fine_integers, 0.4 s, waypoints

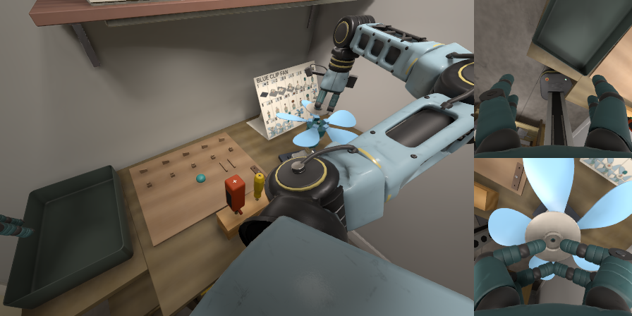R 94 -689 1079, 1 0 -100, -2 -100 0, 16, tips 19 -16 108, 19 16 108, -19 5 108, -19 -5 108. L 510 46 1077, 0 0 -100, 0 -100 0, 112, tips 19 66 131, 19 -66 131, -19 -66 131, -19 66 131. Base. Head -62 45. Camera 90 -74 1404, 33 -62 -71, -88 -47 0
9393,-68917,107909,31413,-349,87,1618,1860,-1612,10816,1857,1626,10824,-1857,535,10753,-1857,-474,10787,50952,4580,107683,-31404,1,22,11170,1857,6610,13104,1857,-6608,13104,-1857,-6608,13104,-1857,6614,13101,0,0,0,-10813,7842

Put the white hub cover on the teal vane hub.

7654,-70656,104232,31379,-1161,-66,153,1859,-715,10218,1857,229,9825,-1857,-552,9855,-1857,706,9794,50965,4563,107686,-31391,1,29,11170,1857,6611,13104,1857,-6608,13104,-1857,-6608,13104,-1857,6614,13101,-4,13,0,-10811,7842
